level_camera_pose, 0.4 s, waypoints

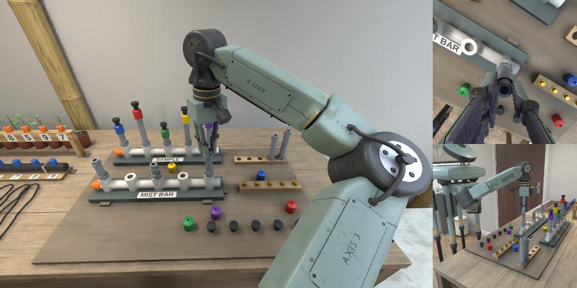R -22 298 402, 0 100 0, 85 0 52, 18. Base. Head 0 35. Camera 489, 0 58 82, 100 0 0
R494574351500600500585500552018 B500500500 E500500

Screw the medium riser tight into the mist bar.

R494576351500600500585500552015 E501499
